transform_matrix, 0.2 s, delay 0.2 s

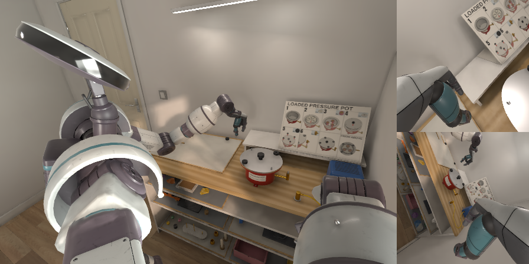R 545 -452 1138, 37 -27 -89, 58 81 -1, 34, tips 21 20 153, 21 96 155, 9 54 93. L 811 281 1030, -1 0 -100, -97 -26 1, 29, tips 21 -23 153, 22 -92 155, 8 -54 93. Base. Camera 76 -598 1640, 39 79 -46, 87 -49 -10
right matrix: -0.723 0.581 0.374 0.545 0.513 0.814 -0.273 -0.452 -0.463 -0.006 -0.887 1.138; gripper: 0.034; thumb: 0.021 0.020 0.153; index: 0.021 0.096 0.155; middle: 0.009 0.054 0.093
left matrix: 0.258 -0.966 -0.009 0.811 -0.966 -0.258 -0.004 0.281 0.002 0.010 -1.000 1.030; gripper: 0.029; thumb: 0.021 -0.023 0.153; index: 0.022 -0.092 0.155; middle: 0.008 -0.054 0.093
base: 0.000 0.000 0.000

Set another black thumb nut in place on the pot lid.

right matrix: -0.723 0.581 0.373 0.545 0.513 0.814 -0.274 -0.452 -0.463 -0.007 -0.886 1.138; thumb: 0.021 0.021 0.153; middle: 0.009 0.055 0.092
left matrix: 0.492 -0.871 -0.013 0.781 -0.871 -0.492 0.001 0.380 -0.007 0.011 -1.000 1.007; index: 0.021 -0.092 0.155; middle: 0.008 -0.055 0.092
